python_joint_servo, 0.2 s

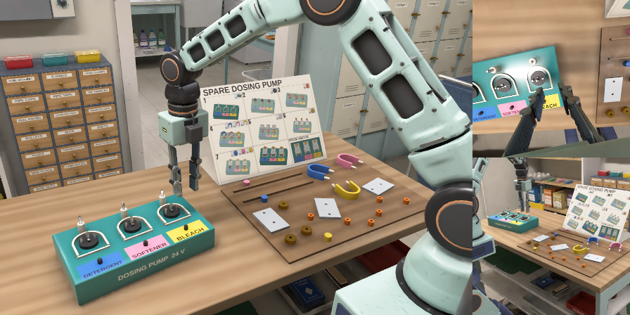R joints -22 39 5 85 -4 57 16, 541 236 145, 0 0 -100, 20 -98 0, 33. Torso joints 344. Base. Camera -208 512 635, 78 -42 -46, -47 -88 3
arm.servo_j([-0.376, 0.674, 0.084, 1.481, -0.062, 0.987, 0.278])
arm.gripper.move(0.033)
torso.move(0.344)
base.move(0.000, 0.000, 0.000)

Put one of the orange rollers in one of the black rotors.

arm.servo_j([-0.264, 0.575, 0.108, 1.653, -0.073, 0.917, 0.087])
